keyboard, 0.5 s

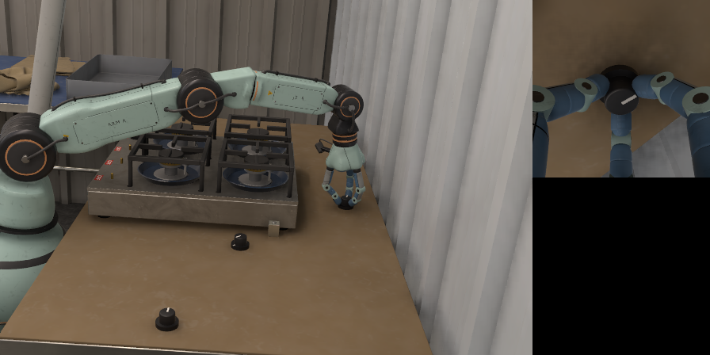R 246 635 1476, 14 99 4, 98 -14 16, 22, tips 0 -19 146, 16 9 147, -16 9 146. Base. Camera 659, 3 37 93, 100 -7 0

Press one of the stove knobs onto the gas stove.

> a2 r26 x15
